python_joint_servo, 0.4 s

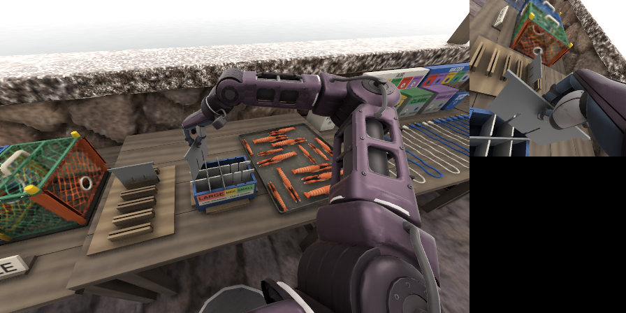R joints 115 57 -105 111 101 -51 6, 491 -130 229, 3 5 -100, 67 74 6, 0, tips 13 35 104, 20 45 105, 5 45 104, -9 36 47, -18 35 42. Torso joints 635. Base. Head -31 44. Camera 122 -45 528, 62 -37 -69, -51 -86 0
arm.servo_j([2.011, 0.995, -1.835, 1.935, 1.771, -0.884, 0.104])
arm.gripper.move(0.000)
arm.move_thumb(0.013, 0.035, 0.104)
arm.move_index(0.020, 0.045, 0.105)
arm.move_middle(0.005, 0.045, 0.104)
arm.move_ring(-0.009, 0.036, 0.047)
arm.move_little(-0.018, 0.035, 0.042)
torso.move(0.635)
base.move(0.000, 0.000, 0.000)
head.move(-0.534, 0.767)

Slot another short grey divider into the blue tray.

arm.servo_j([1.897, 1.205, -1.700, 1.794, 2.181, -1.150, -0.716])
arm.gripper.move(0.001)
arm.move_thumb(0.019, 0.072, 0.078)
arm.move_index(0.014, 0.024, 0.093)
arm.move_middle(0.003, 0.026, 0.092)
arm.move_little(-0.018, 0.034, 0.043)
